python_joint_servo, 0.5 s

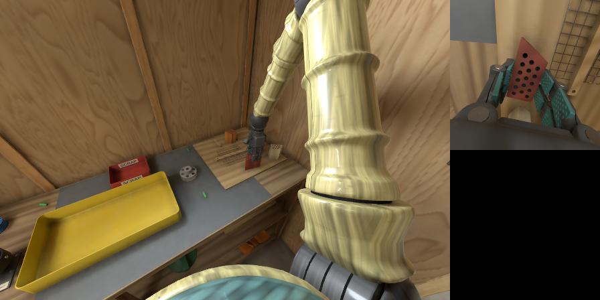R joints 143 22 -21 110 -9 -28 80, 620 -540 91, 0 -1 -100, 98 -22 0, 45. Torso joints 683. Base. Head -31 39. Camera 123 -46 682, 66 -40 -63, -52 -85 0
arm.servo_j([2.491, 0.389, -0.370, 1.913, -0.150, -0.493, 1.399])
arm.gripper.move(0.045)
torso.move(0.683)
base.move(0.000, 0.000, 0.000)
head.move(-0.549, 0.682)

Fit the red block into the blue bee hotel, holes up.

arm.servo_j([2.531, 0.375, -0.382, 1.918, -0.145, -0.525, 1.394])
arm.gripper.move(0.040)
